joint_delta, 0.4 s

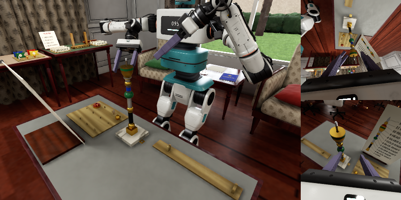R joints 85 46 -84 135 50 -77 -111, 466 -80 334, 62 28 -73, 40 -92 -1, 74. L joints 53 44 -14 116 95 -98 -13, 444 150 451, 25 -68 -69, 94 34 0, 80. Torso joints 361. Camera 966 573 604, -64 -60 -48, -68 73 -1

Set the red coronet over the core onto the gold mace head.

R410636452505395589487500 L501500499500500500501500
